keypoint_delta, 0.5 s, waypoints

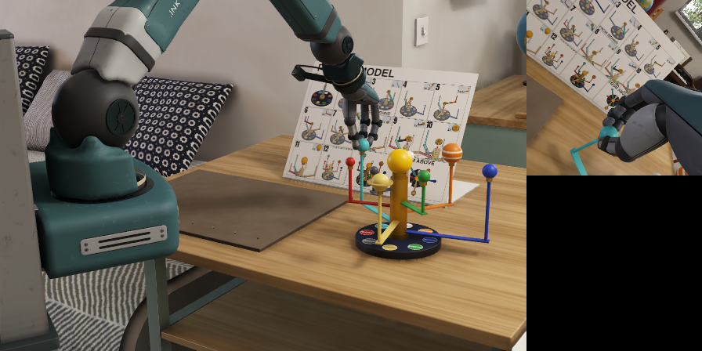R 184 385 1517, 1 100 1, 67 -1 75, 14, tips 15 31 124, 23 59 124, 7 63 125. Base. Camera 1372, -1 29 96, 100 3 0

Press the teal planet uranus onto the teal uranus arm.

R501496499507499510487500489t502523491i498491497m499488496 B500500500
